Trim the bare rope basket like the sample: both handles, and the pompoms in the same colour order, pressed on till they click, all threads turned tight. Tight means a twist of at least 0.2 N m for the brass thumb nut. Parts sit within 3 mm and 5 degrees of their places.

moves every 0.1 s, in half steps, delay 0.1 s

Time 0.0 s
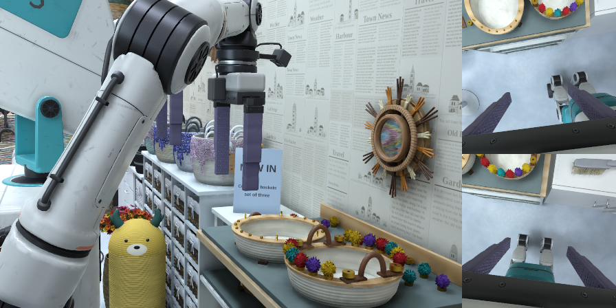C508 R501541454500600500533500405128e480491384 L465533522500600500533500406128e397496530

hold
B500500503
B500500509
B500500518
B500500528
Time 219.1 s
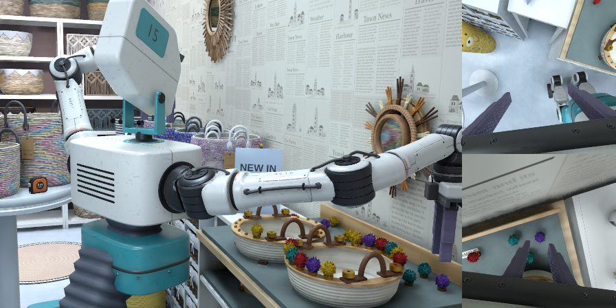C508 R621598521499600500495500400041e557547486 L440533655500600500570500429128e375496634

R504504502
R501500503501500498500
R500500500
hold
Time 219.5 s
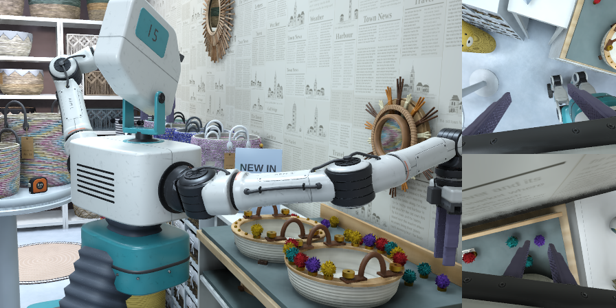C508 R621599521500600500496500400041e557547485 L440533655500600500570500429128e375496634

R500510500
R500526500
R498540499
R500546500
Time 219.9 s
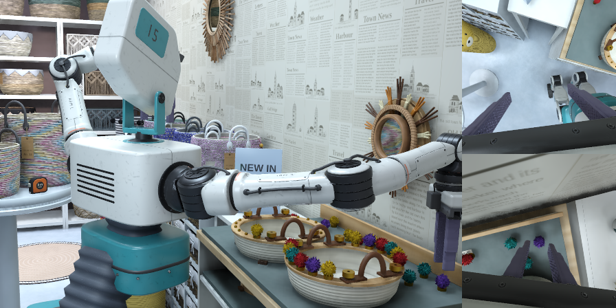C508 R621604521500600500496500400041e557549484 L440533655500600500570500429128e375496634

R500542500
R500532500
R500524500
R500516500
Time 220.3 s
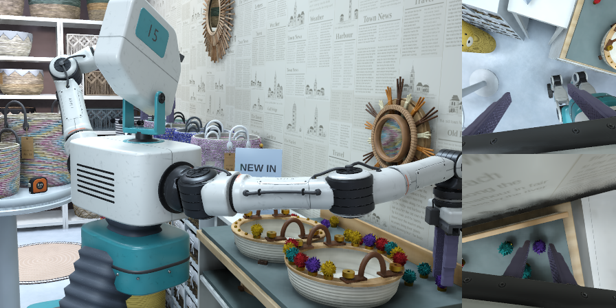C508 R621611521500600500496500400041e556552483 L440533655500600500570500429128e375496634

R500508500
hold
hold
R500500500500500500460
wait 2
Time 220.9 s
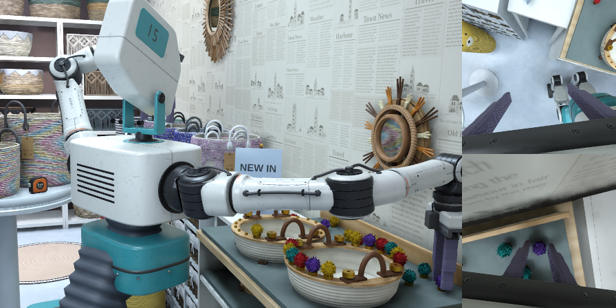C508 R621612521500600500496500400041e556552483 L440533655500600500570500429128e375496634

hold
hold
hold
R500496500
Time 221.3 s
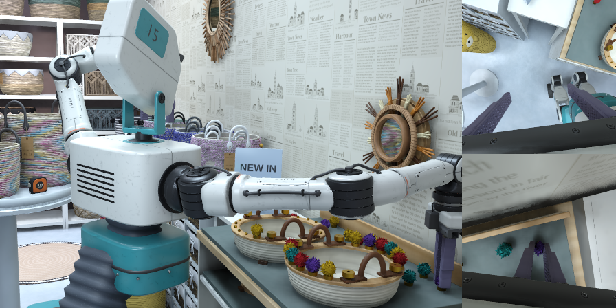C508 R621612521500600500496500400016e556552483 L440533655500600500570500429128e375496634

R497470501
R489438504
R469416514500506500500
R448408524500512500500
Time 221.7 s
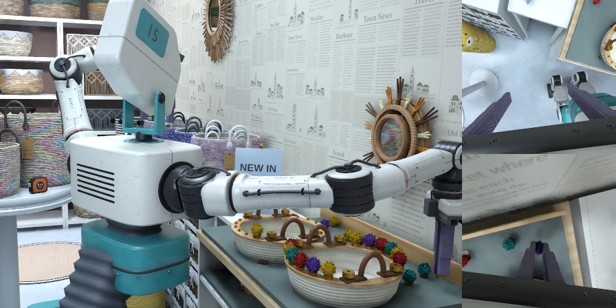C508 R618601522500600500495500400015e556549482 L440533655500600500570500429128e375496634

R430416528500516500500
R414430534499520502500e489484481
R403446539499522502500e489486481
R397458543501524503500e490488484
